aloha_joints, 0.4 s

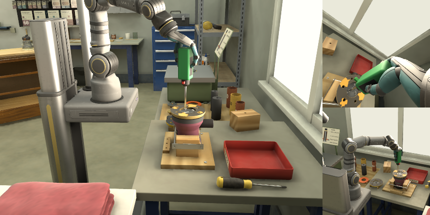R joints 11 -6 -28 108 14 40 -24, 412 -240 326, 5 0 -100, 92 -40 4, 36, tips 13 13 104, 17 62 105, 3 61 105. Torso joints 518. Base. Camera 397 -1211 521, -7 94 -34, 100 7 -2
[0.199, -0.100, -0.486, 1.878, 0.238, 0.706, -0.415, 0.45, 0.013, 0.013, 0.104, 0.017, 0.062, 0.105, 0.003, 0.061, 0.105, 0.518, 0.000, 0.000, 0.000]

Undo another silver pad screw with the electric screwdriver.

[0.198, -0.095, -0.488, 1.892, 0.244, 0.694, -0.424, 0.26, 0.014, 0.041, 0.097, 0.017, 0.048, 0.102, 0.004, 0.047, 0.100, 0.518, 0.000, 0.000, 0.000]
